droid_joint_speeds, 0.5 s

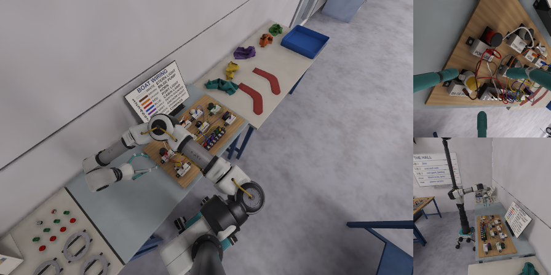R joints 104 -11 -116 75 -85 104 -24, 469 43 186, 16 -62 -77, 19 -74 64, 80, tips 0 -46 200, 40 23 199, -40 23 199. Torso joints 444. Base. Camera 34 -39 1099, 38 -27 -89, -59 -81 0

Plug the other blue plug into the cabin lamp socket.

done
